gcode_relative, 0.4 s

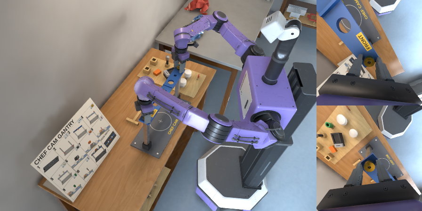R 456 -201 250, 0 0 -100, -63 78 0, 40. L 600 151 249, 0 0 -100, -40 92 0, 40. Camera 488 899 1269, 5 -63 -78, -100 -9 1

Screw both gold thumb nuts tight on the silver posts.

T1 G91 G1 X0.1 Y-0.2 Z-0.4 A0.0 B0.0 C46.9 S40.0
T2 G91 G1 X0.3 Y0.0 Z0.1 A0.0 B0.0 C40.3 S39.7
